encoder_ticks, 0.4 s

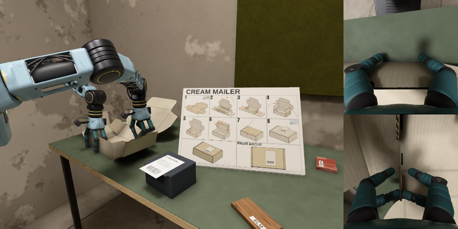R joints 106 20 -123 74 -67 69 134, 555 -125 60, 1 0 -100, -1 100 0, 26, tips 19 -20 131, 19 22 128, -19 7 107, -19 -7 107. L joints 100 18 -116 97 107 -69 -18, 402 34 18, -15 0 -99, -1 100 0, 69, tips 19 42 129, 19 -43 129, -19 -43 129, -19 43 129. Torso joints 613. Base. Camera 90 -826 374, 66 71 -26, 73 -69 -4
3252,2279,646,2886,1286,2828,3577,26,19,-20,131,19,22,128,-19,7,107,-19,-7,107,3188,2253,724,3150,3263,1268,1843,69,19,42,129,19,-43,129,-19,-43,129,-19,43,129,613,0,0,2048

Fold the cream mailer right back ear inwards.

3301,2330,610,3046,1267,2782,3661,26,19,-20,131,19,23,128,-19,-2,99,-19,2,99,3165,2244,723,3116,3279,1260,1816,71,19,44,129,19,-43,129,-19,-50,130,-19,40,131,612,0,0,2048
